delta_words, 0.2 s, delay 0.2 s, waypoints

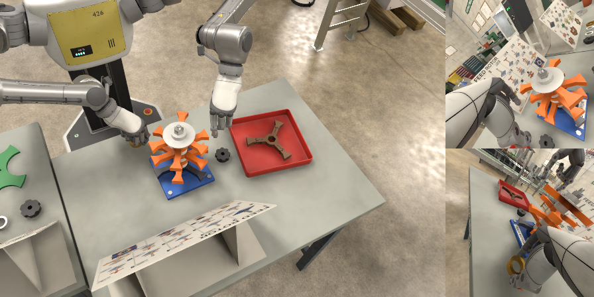R -219 949 659, 0 100 -1, 95 0 -31, 22, tips 14 22 134, 17 74 135, 7 47 71, -11 45 63. L 35 789 615, 0 100 0, 15 0 99, 39, tips 12 -13 134, 17 -88 136, 7 -47 80, -11 -43 71. Base. Camera 997, 5 83 56, 100 -6 0

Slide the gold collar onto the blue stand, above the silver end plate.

R right 14 up 96 near 6 tipaway 0 close 14t502522495i502479494m500501497r500502497 L right 32 down 82 away 13 tipaway 0 close 1t500501500i500500500m500500500r500500500 B500500500
